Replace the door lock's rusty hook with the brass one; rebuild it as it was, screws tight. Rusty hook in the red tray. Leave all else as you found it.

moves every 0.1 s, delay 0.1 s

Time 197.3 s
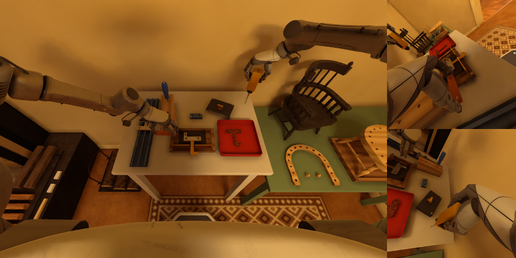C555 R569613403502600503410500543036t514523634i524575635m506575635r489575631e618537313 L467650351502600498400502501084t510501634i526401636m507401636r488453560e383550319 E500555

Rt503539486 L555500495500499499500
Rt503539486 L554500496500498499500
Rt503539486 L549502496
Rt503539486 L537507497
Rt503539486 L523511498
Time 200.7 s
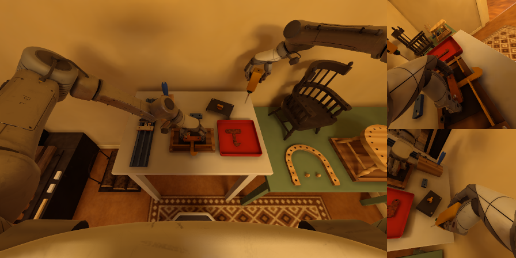C555 R569613403502600503410500543036t514523634i524575635m507575635r489575631e618537313 L495660349503600498400503498084t510501634i526401636m507401636r488453560e405559330 E500555

Rt502539486 L499498499
Rt502539486 L499497499i500499500m500499500
Rt502539486 L499492499t500501500i500499500m500499500
Rt502539486 L499485499t500502500i500498500m500498500
Rt502539486 L491480500t500503500i500495500m500495500r500501503
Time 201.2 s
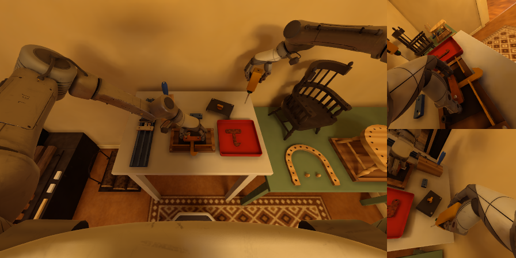C555 R569613402502600503410500543036t514523634i524575635m507575635r489575631e618537313 L495657349503600498400503498087t510503634i526400636m507399636r488453560e405556330 E500555

Rt502539486 L480480501i500494500m500494500r500501505
Rt502539486 L465486502r500501506
Rt502539486 L453494503500501500500t500499500r500501506
Rt502539486 L446499504501501501500r501501505
Rt502539486 L445501504r501502504
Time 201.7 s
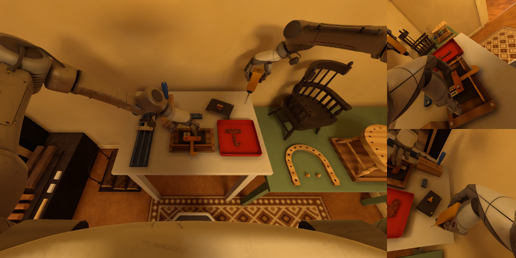C555 R568613403502600503410500543036t514523634i524575635m507575635r489575631e618538313 L480650351503600498400503499096t509505634i526393636m507393636r489455568e390550323 E500555

Rt502539486 L446502505
Rt502539486i499477493 L446503507500501500500r500501502
Rt502539486 L447504511
Rt502539486 L449506515500501501500
Rt502539486 L451509520500501501500
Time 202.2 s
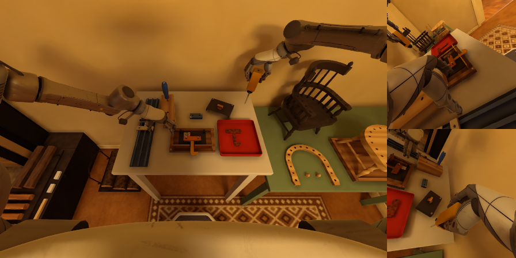C555 R569613403502600503410500543036t514523634i525575636m507575636r489575631e618538313 L452651355503600499400503500095t510505634i526393636m507393636r489457571e374552312 E500555

Rt502539486 L454511524501501501500
Rt502539486 L462515522
Rt502539486 L471518517
Rt502539486 L483518510
Rt502539486 L494516503
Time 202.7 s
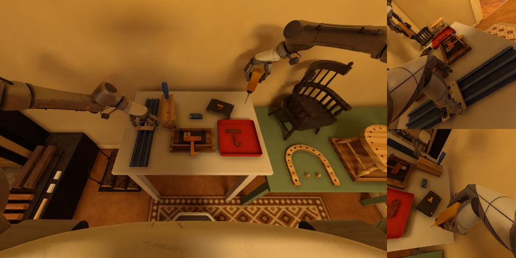C555 R569613403502600503410500543036t514523634i526575636m507575636r489575631e618538313 L432658366502600500400502501095t510505634i526393636m507393636r489457571e373559310 E500555

Rt502539486 L500511499
Rt502539486 L501505499
Rt502539486
Rt503539486
Rt503539486
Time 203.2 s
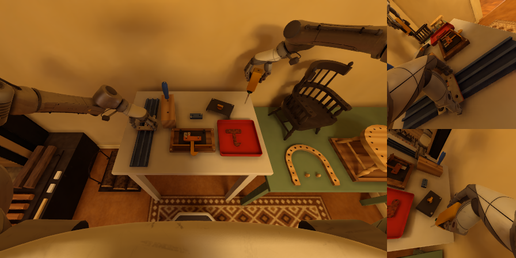C555 R569613403502600503410500543036t514523634i526575636m507575636r489575631e618537313 L432662366502600500400502501095t510505634i526393636m507393636r489457571e374561310 E500555

Rt503539486
Rt503539486
Rt503539486
Rt503539486
Rt503539486
Rt503539486 L501500499
Rt503539486
Rt503539486
Rt503539486
Rt503539486 L500501499t500499500i500501500m500502500
Rt503539485i497477492 L501502499t501496500i500504500m500504500
Rt503539485 L501503499m500504500
Rt503539486 L501502499t501497500i500503500m500504500
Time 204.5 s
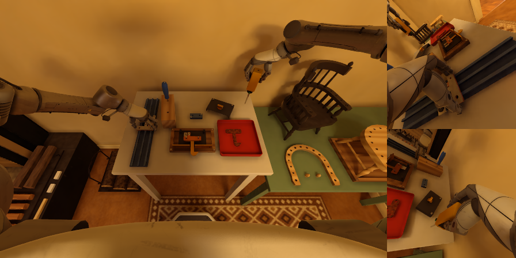C555 R569613403502600503410500543036t514523634i525575636m507575636r489575631e618538313 L432662366502600500400502501090t510502634i526396636m507396636r489457571e374562310 E500555

Rt503539486 Lt501496500i500503500m500505500
Rt503539486 Lt500501500i500503500
Rt503539486 Li500503500m500500499
Rt503539486 Lt500496501i500499500m500501500
Rt503539486 Lt501489501i500501500m500502500r500500497
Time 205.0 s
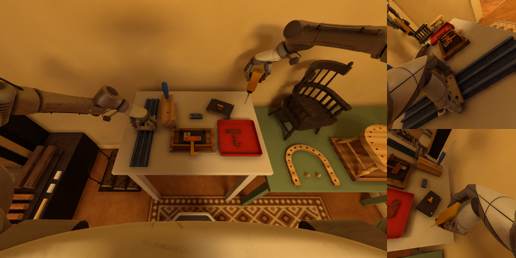C555 R569613403502600503410500543036t514523634i525575636m507575636r489575631e618538313 L432662366502600500400502501087t510502634i526400636m507399635r489457571e374562310 E500555

Rt503539486 Lt501489501m500504500
Rt503539486 Lt500492500i499503500m500505500r500500497
Rt503539486 Lt500493501i499504501r500500497
Rt503539486 Lt500493501r500500497
Rt504539486 Lt500493501r500500497
Rt504539486 L500499499t500493500r500500497
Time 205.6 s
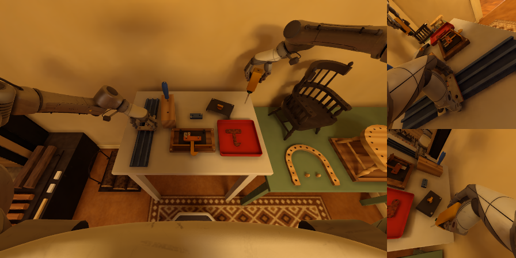C555 R569613403502600503410500543036t514523634i525575636m507575636r489575631e618538313 L432662366502600500400502501084t510499634i525399636m507399635r489456566e374562310 E500555

Rt504539486 L500493499t500492500i500503500r500499497
Rt504539486 L500487499t500492500r500499497
Rt504539486 L500484499t500492501r500499497
Rt504539486 L500486499t500492501r500499498
Rt504539486 L500493498t500492501
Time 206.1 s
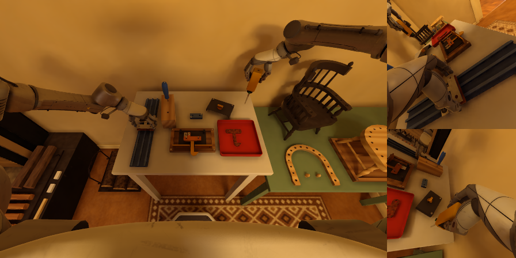C555 R569613403502600503410500543036t514523634i525575636m507575636r489575631e618537313 L432657366502600500400502501084t510500634i526399636m507399635r489455561e373557310 E500555

Rt504539486 L500498499t499492501r500498499
Rt504539486 Lt499492501
Rt504539486 Lt499492501
Rt504539486 Lt499492501
Rt504539486 Lt499492500
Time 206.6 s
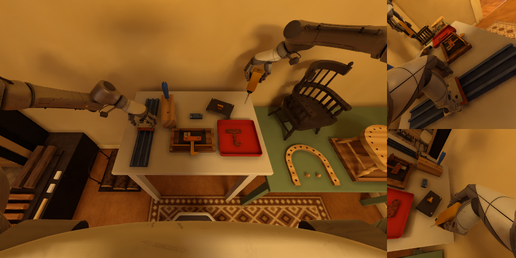C555 R569613403502600503410500543036t514523634i525575636m507575636r489575631e618538313 L432656366502600500400502501084t510500634i526399636m507399635r489453560e373557310 E500555

Rt504539486 L502499497t499492500
Rt504539486 L509498493t499492500
Rt504539486 L518495487t499492501
Rt504539486 L530493480t499492501
Rt504539486 L539491476t499492501
Rt504539486 L547490476t499492501
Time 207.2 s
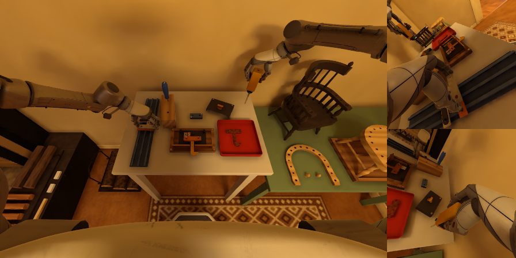C555 R569613403502600503410500543036t514523634i525575636m507575636r489575631e618538313 L442654361501600500400501501084t510499634i526399636m507399635r489453560e374553311 E500555

Rt504539486 L551492478t499492500
Rt504539486 L554495483t499492500
Rt504539486 L555497487500499499500t499493500
Rt504539486 L556499491t499492501
Rt504539486 L555500492t499492501
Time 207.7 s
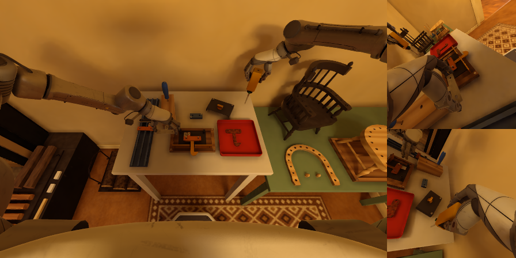C555 R569613403502600503410500543036t514523634i525575636m507575636r489575631e618538313 L469651352502600500400502500084t510500634i526399636m507399635r489453560e386550321 E500555

Rt504539486 L555500493t499492501
Rt504539486 L551501493501500499500t499492501
Rt504539486 L538507495t499492500i500503500
Rt504539486 L524511497t499492500
Rt504539486 L510513497t499493500
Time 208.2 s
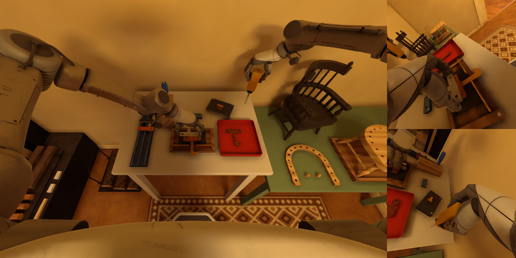C555 R568613403502600503410500543036t514523634i525575636m507575636r489575631e617537313 L493652350502600500400502500084t510499634i526399636m507399635r489453560e404552330 E500555

Rt504539485 L501510498t499492501
Rt504539485 L498506499t499492501
Rt504539486 Lt499492501
Rt504539486 Lt499492501
Rt504539486 L499500499t499492500
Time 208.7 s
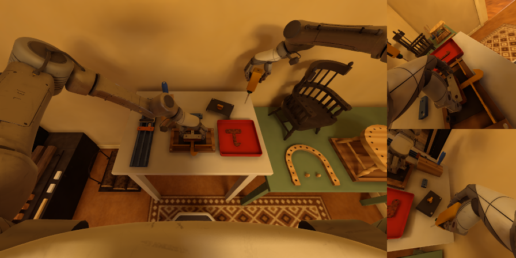C555 R569613402502600503410500543036t514523634i525575636m507575636r489575631e618537313 L495656349503600500400503500084t510500634i526399635m507399635r489453560e405554330 E500555

Rt504539485 Lt498492500
Rt504539485 Lt498492500
Rt504539486 Lt498492501
Rt504539486 Lt498492501
Rt504539486 L498500499t498492501
Rt504539486 Lt498492500
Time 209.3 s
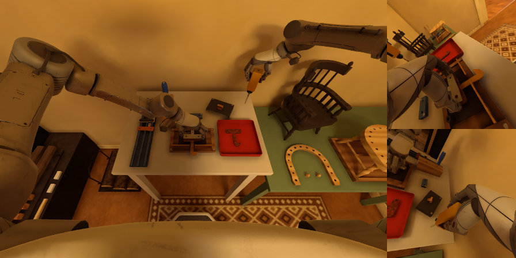C555 R569613403502600503410500543036t514523634i525575636m507575636r489575631e618537313 L495656349503600501400503500084t510500634i526399635m507399635r489453560e405554330 E500555

Rt505539486 Lt498492500
Rt505539486 Lt498492500i501503501
Rt505539486 L499501499t498492501
Rt505539486 Lt498492501
Rt505539486 L499501499500499500500t498492500
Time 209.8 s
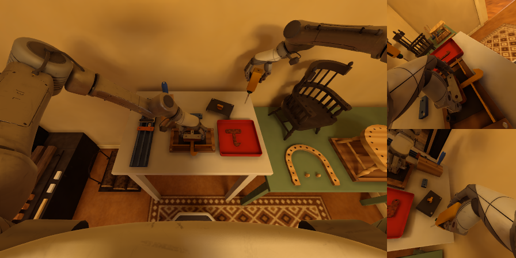C555 R569613403502600503410500543036t514523634i525575636m507575636r489575631e618537313 L495656349503600500400503500084t510500634i527399636m507399635r489453560e404554330 E500555

Rt505539486 L499502499t498492500i499503500
Rt505539486 L499505498t498492500m499505500
Rt505539486 L499507498t498492500
Rt505539486 L499507499t498492501
Rt505539486 L499508499t498492501
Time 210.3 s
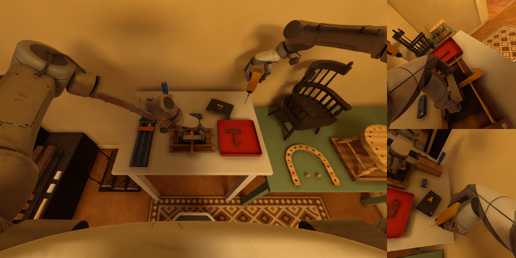C555 R569613403502600503410500543036t514523634i525575636m507575636r489575631e618537313 L495658349502600500400502499084t510500634i526399636m506399635r489453560e405556330 E500555

Rt505539486 L499506499t498492501
Rt505539486 Lt498492501
Rt505539486 L499501499t498492500
Rt505539486 Lt498492500
Rt505539486 Lt498493500m500504499
Rt505539486 Lt499497500i500501500m500502500
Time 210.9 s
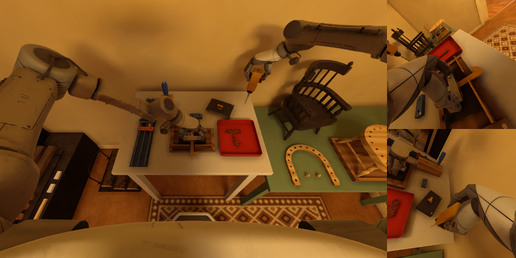C555 R569613403502600503410500543036t514523634i525575636m507575636r489575631e618537313 L495659349503600500400503500084t510499634i526399636m506399635r489453560e405558330 E500555

Rt505539486 L499499499t500500501i500499500m500500501
Rt505539486 L499498499t500501500m500499500
Rt505539486 L499497499i500499500m500499500
Rt505539486 L499493499t500501500i500499500m500499500
Rt505539486 L499486499t500502500i500498500m500498500
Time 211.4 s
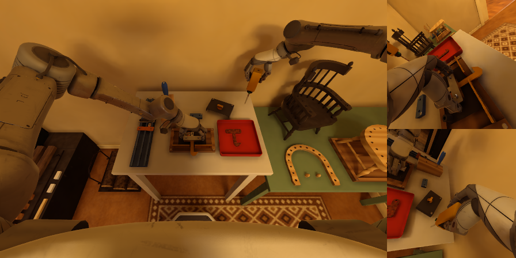C555 R569613403502600503410500543036t514523634i525575636m507575636r489575631e618537313 L495658349502600500400502499087t510501634i526398636m507398635r489453560e405557330 E500555

Rt505539486 L491482500t499503500i500496500m500495500r500501503
Rt505539486 L478481501r500503506
Rt505539486 L464487502i500498500r500503507
Rt505539486 L453494504500501500500t500501500r500502507
Rt505539486 L447500504
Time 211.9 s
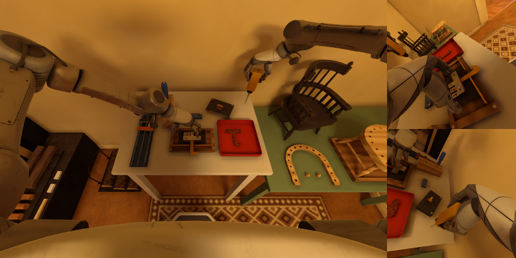C555 R568613403502600503410500543036t514523634i525575636m507575636r489575631e618537313 L482650351502600501400502500095t510504634i526393636m507393635r489456568e393550325 E500555

Rt505539486 L446501504r500500503
Rt505539486 L446502505500501501500r500500502
Rt505539486 L447503507
Rt505539486 L449505511499501501500
Rt505539486 L450508515
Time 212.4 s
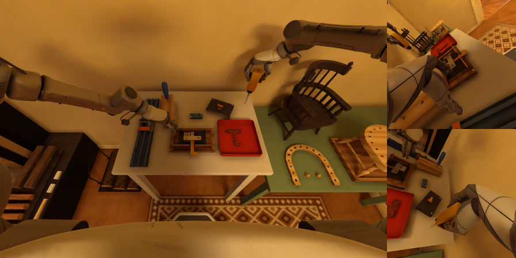C555 R569613403502600503410500543036t514523634i525575636m507575636r489575631e618538313 L454651355502600501400502502096t509505634i526393636m507393635r489457571e376551314 E500555

Rt505539486 L452511520500501500500
Rt505539486 L455513524500501500500
Rt505539486 L463516521500501501500
Rt505539486 L473519516
Rt505539486 L485519508
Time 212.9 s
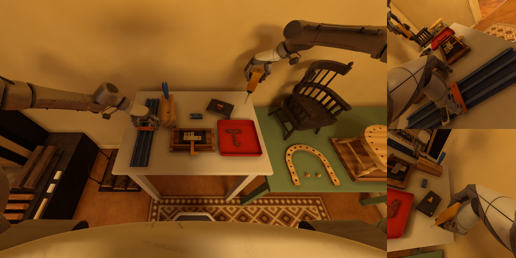C555 R569613403502600503410500543036t514523634i525575636m507575636r489575631e618538313 L434658365502600500400502503096t509505634i526393636m507393635r489457571e373559310 E500555

Rt505539486 L495516503
Rt505539486 L500511500
Rt505539486
Rt505539486
Rt506539486
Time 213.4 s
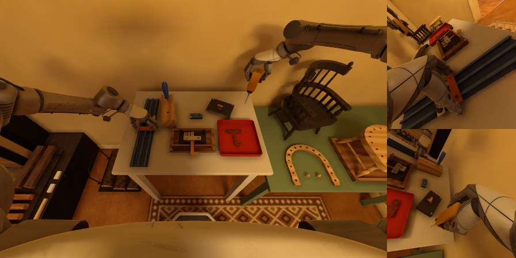C555 R569613403502600503410500543036t514523634i525575636m507575636r489575631e618537313 L432663366501600500400501503096t510505634i526393636m507393635r489457571e374562311 E500555

Rt506539486
Rt506539486
Rt506539486
Rt506539486
Rt506539486
Rt506539486
Rt506539486 L501500499
Rt506539486
Rt506539486
Rt506539486
Rt506539486m499487495 Lt500499500i500502500m500502500
Rt506539486 L500502498t501496500i500504500m500505500
Rt506539486 L501503498i500504500
Rt506539486 Lt501496500i500504500m500505500
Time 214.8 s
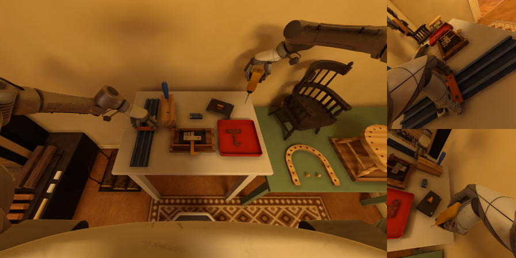C555 R569613403502600503410500543036t514523634i525575636m506575635r489575631e618538313 L433663366501600500400501503090t510502634i526397636m507396635r489457571e375562311 E500555

Rt506539486 Lt501496500i500504500m500505500
Rt506539486 Lt500499500i500504500m500505500
Rt506539486 Lt500498500i499500500m500501500
Rt506539486 Lt500492501i499501500m500501500r500500498
Rt506539486 Lt500489501i499502500m500502500r500500497
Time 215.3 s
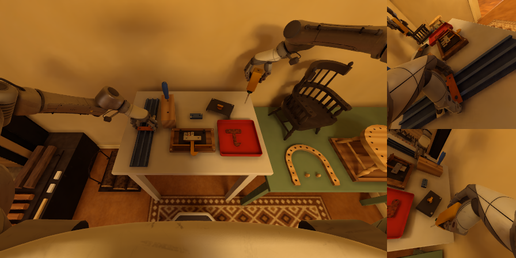C555 R569613403502600503410500543036t514523634i525575636m506575635r489575631e618538313 L433663366501600500400501503085t510501634i525399635m506399635r489457571e375563311 E500555

Rt506539486 L500500499t500490501r500500497
Rt506539486 Lt500491501i500505501m500505500r500500497
Rt506539486 Lt500492501r500500497
Rt506539486 Lt500492501r500500497
Rt506539486 Lt500491500r500500497
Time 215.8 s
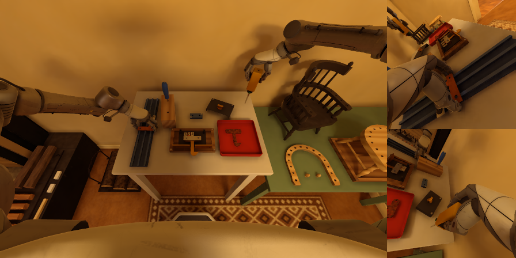C555 R569613403502600503410500543036t514523634i525575636m506575635r489575631e618537313 L433663366501600500400501503084t510500634i526399636m507399636r489457566e375562311 E500555

Rt506539486 L500498499t500491500r500499497
Rt506539486 L500492499t500491500r500499497
Rt506539486 L500487499t500491501r500499497
Rt506539486 L500485499t499491501r500499498
Rt506539486 L500487499t499491501
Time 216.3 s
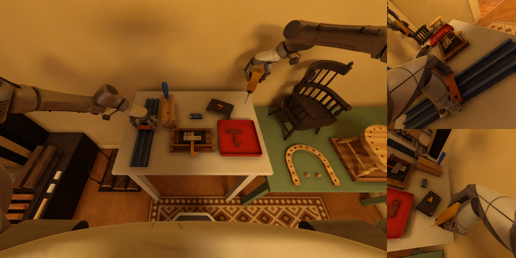C555 R569613403502600503410500543036t514523634i525575636m506575635r489575631e618538313 L433659366501600500400501503084t510500634i526399636m507399636r489455561e374559310 E500555

Rt506539486 L500492498t499491501r500498499
Rt506539486 Lt499491500
Rt506539486 Lt499491500
Rt506539486 Lt499491500
Rt506539486 Lt499491501
Rt506539486 Lt499491501
Rt506539486 L502500498t499491501
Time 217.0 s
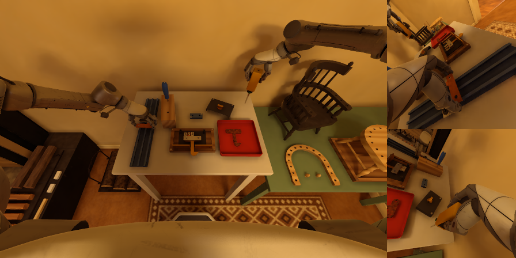C555 R569613403502600503410500543036t514523634i525575636m506575635r489575631e618538313 L433657366501600500400501503084t510500634i526399636m507399636r489453560e373557310 E500555

Rt506539486 L509497493t499491501i500504500
Rt506539486 L518494488t499491501
Rt506539486 L530491481500499499500t499491500
Rt506539486r500494499 L539489476t499491501
Rt506539486 L546489476t499491501
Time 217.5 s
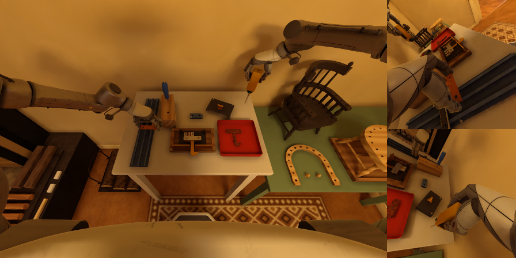C555 R569613403502600503410500543036t514523634i525575636m506575635r489575631e618537313 L444653359502600500400502502084t510500634i526399635m507399636r489453560e374554311 E500555

Rt506539486 L551491479t499491501
Rt506539486 L554494483500500499500t499491501
Rt506539486 L555496487t499491500
Rt506539486 L555499491500500499500t499491500
Rt506539486 L556500493t499491500
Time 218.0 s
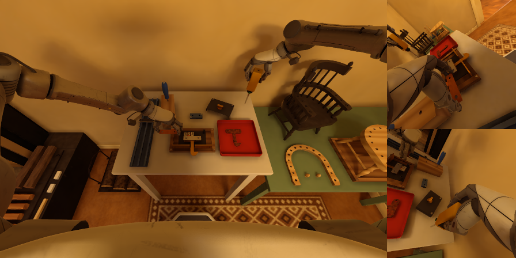C555 R569613403502600503410500543036t514523634i525575636m506575635r489575632e618538313 L472650352502600500400502502084t510500634i526399635m507399636r489453560e386551321 E500555

Rt506539486 L555500493500500499500t499491501
Rt506539486 L550502493t499491501
Rt506539486 L537508495501499499500t499491501
Rt506539486 L522513496t499491501
Rt506539486 L509513497t499491501
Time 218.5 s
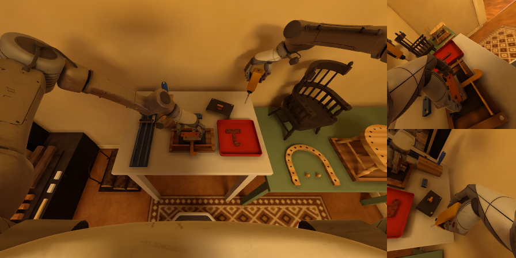C555 R568613402502600503410500543036t514523634i525575636m506575635r489575632e617537313 L494653349503600500400503501084t510500634i526399635m507399636r489453560e403553330 E500555

Rt506539486 L501510498500500499500t499491500
Rt506539486 L498506499t499491500
Rt506539486 Lt499491500
Rt506539486 Lt499491501
Rt506539486 Lt499491501
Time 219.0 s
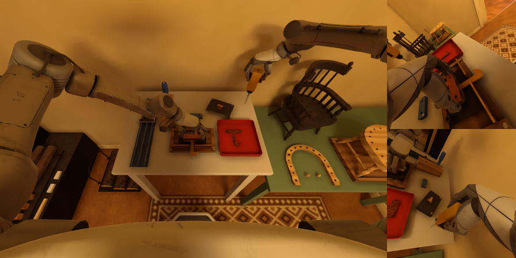C555 R569613402502600503410500543036t514523634i525575636m506575635r489575632e618537313 L495656349504600500400504501084t510500634i526399635m507399636r489453560e404556330 E500555

Rt506539486 Lt499491501
Rt506539486 Lt499491501
Rt506539486m500488496 Lt499491501
Rt506539486i497476492 Lt498491500
Rt506539486 Lt498491500
Rt506539486 L498501499t498491500
Rt506539486i499477492 Lt498491501
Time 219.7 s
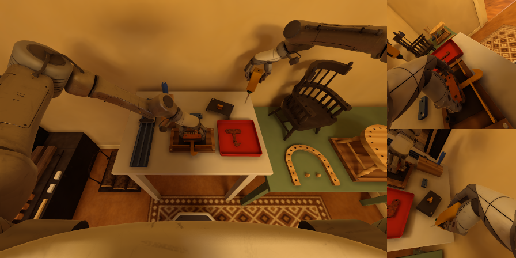C555 R569613403502600503410500543036t514523634i523575636m507575636r489575632e618537313 L495656349504600500400504501084t510500634i526399635m507399636r489453560e404556330 E500555

Rt506539486 Lt498491501
Rt506539486r500494498 Lt498491501
Rt506539486 Lt498491500
Rt506539486 Lt498491500
Rt506539486 L500501499500499500500t498491500
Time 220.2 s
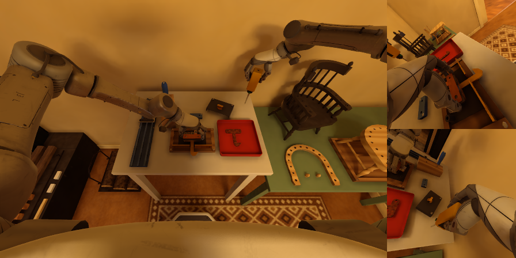C555 R569613403502600503410500543036t514523634i524575635m507575635r489575631e618537313 L494656349504600500400504501084t510500634i526399635m507399636r489453560e403556329 E500555

Rt506539486 L500503499t498491501
Rt506539486 L499504499t498491501
Rt506539486 L499506499t498491501
Rt506539486 L499508499t498491500
Rt506539486 L499507499t498491500
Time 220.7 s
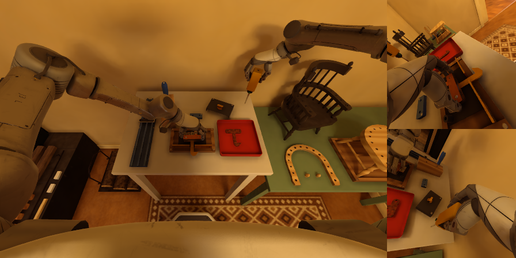C555 R569613403502600503410500543036t514523634i524575635m507575635r489575631e618537313 L495658349504600500400504500084t510500634i526399635m507399636r489453560e404557329 E500555

Rt506539486 L499503499t498491500
Rt506539486 Lt498491501
Rt506539486 Lt498491501
Rt506539486 Lt498492501
Rt506539486 Lt499496500i500502500m500502500
Rt506539486 L499499499t500500499i500499500m500499500
Rt506539486 L499498499t500501500
Rt506539486 L499497499i500499500m500499500
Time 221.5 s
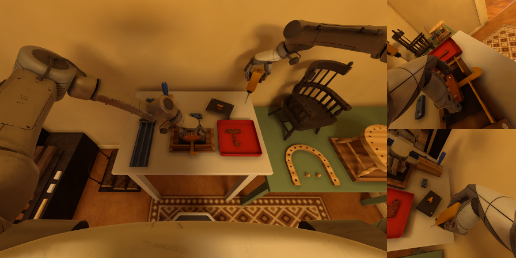C555 R569613403502600503410500543036t514523634i524575635m507575635r489575631e618538313 L495659349504600500400504500086t510501633i526399635m507399635r489453560e404558329 E500555

Rt506539486 L499491499t500501500i500499500m500499500
Rt506539486 L498484499t500502500i500498500m500498500
Rt506539486 L487482500t499504500i500495500m500495500r500501503
Rt506539486 L472486502r500502506
Rt506539486 L457493503500500500500r500503507
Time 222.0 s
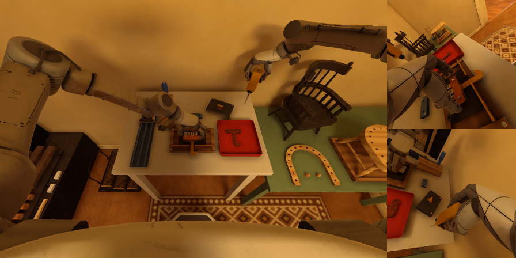C555 R568613402502600503410500543036t514523634i524575635m507575635r489575631e617537313 L491652350503600500400503500094t510504634i526394635m507395636r489454562e398552328 E500555

Rt506539486 L448500504r500502507
Rt506539486 L445503505i499500500r500501505
Rt506539486 L445504505
Rt506539486 L446504505500500501500
Rt506539486 L446504505r500500501
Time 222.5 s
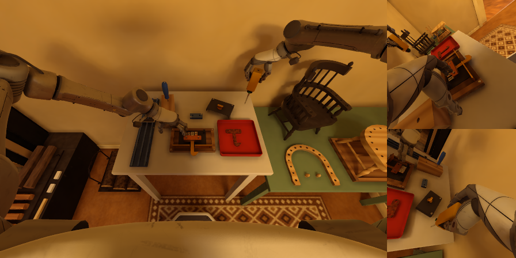C555 R569613403502600503410500543036t514523634i524575635m507575635r489575631e618538313 L465652352504600500400504500096t509506634i525393635m507393635r489457571e380552316 E500555

Rt506539486 L446504506
Rt506539486 L446504506
Rt506539486 L450505514500501501500
Rt506539486 L456506526
Rt506539486 L470507539
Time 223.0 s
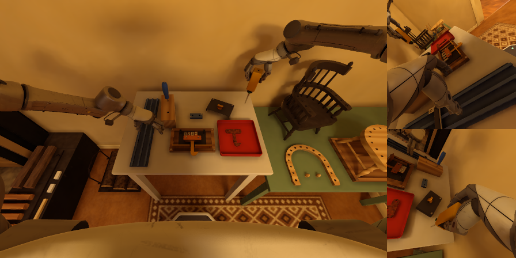C555 R569613403502600504410500543036t514523634i524575635m507575635r489575631e618538313 L438654358503600500400503501096t509506634i525393635m507393635r489457571e370555308 E500555

Rt506539486 L485508547
Rt506539486 L495510545500500502500
Rt506539486 L499514535
Rt506539486 L500516520
Rt506539486 L501516507
